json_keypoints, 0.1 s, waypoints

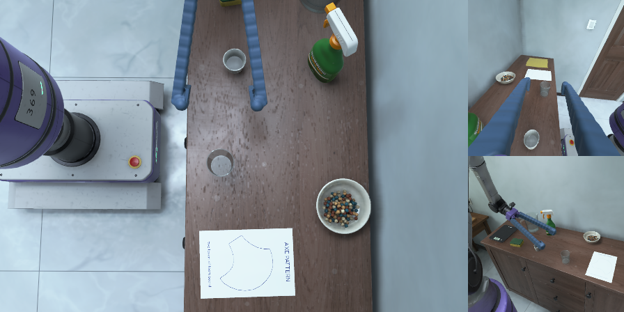R 548 -27 169, 0 -89 -46, -100 1 0, 119. Camera 573 -230 997, 0 11 -99, 100 0 1
{"arm": {"points": [548.9, 80.1, 224.1, 618.2, -27.1, 169.5, 478.7, -26.2, 168.9]}}

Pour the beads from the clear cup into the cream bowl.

{"done": true}
